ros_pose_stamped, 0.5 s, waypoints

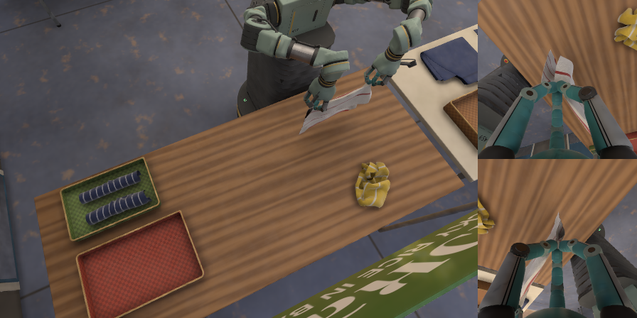R 540 -206 285, 0 -1 -100, -100 0 0, 2, tips 0 -9 144, 7 7 144, -7 4 144. L 539 71 284, 0 0 -100, 100 1 0, 0, tips 0 6 147, 3 -4 146, -11 -7 146. Base. Camera 962 -722 1203, -34 16 -93, 41 91 1
right_pose: {position: {x: 0.5400, y: -0.2056, z: 0.2850}, orientation: {x: 0.708, y: -0.706, z: 0.001, w: 0.004}}
right_gripper: {position: 0.0019}
right_thumb: {thumb_x: 0.0000, thumb_y: -0.0093, thumb_z: 0.1435}
right_index: {index_x: 0.0067, index_y: 0.0067, index_z: 0.1438}
right_middle: {middle_x: -0.0072, middle_y: 0.0037, middle_z: 0.1435}
left_pose: {position: {x: 0.5385, y: 0.0706, z: 0.2845}, orientation: {x: -0.705, y: -0.709, z: -0.001, w: 0.002}}
left_gripper: {position: 0.0000}
left_thumb: {thumb_x: 0.0000, thumb_y: 0.0056, thumb_z: 0.1469}
left_index: {index_x: 0.0029, index_y: -0.0040, index_z: 0.1465}
left_middle: {middle_x: -0.0115, middle_y: -0.0070, middle_z: 0.1457}
base: {forward: 0.0000, left: 0.0000, turn_left: 0.000}

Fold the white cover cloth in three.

right_pose: {position: {x: 0.5396, y: -0.2048, z: 0.2847}, orientation: {x: 0.704, y: -0.710, z: -0.001, w: 0.001}}
right_gripper: {position: 0.0000}
right_thumb: {thumb_x: 0.0000, thumb_y: 0.0013, thumb_z: 0.1381}
right_index: {index_x: -0.0080, index_y: -0.0043, index_z: 0.1329}
right_middle: {middle_x: 0.0079, middle_y: -0.0052, middle_z: 0.1326}
left_pose: {position: {x: 0.5383, y: 0.0715, z: 0.2839}, orientation: {x: -0.707, y: -0.707, z: -0.001, w: 0.002}}
left_gripper: {position: 0.0116}
left_thumb: {thumb_x: 0.0000, thumb_y: -0.0124, thumb_z: 0.1361}
left_index: {index_x: -0.0172, index_y: 0.0095, index_z: 0.1300}
left_middle: {middle_x: 0.0084, middle_y: 0.0045, middle_z: 0.1326}
base: {forward: 0.0000, left: 0.0003, turn_left: 0.000}
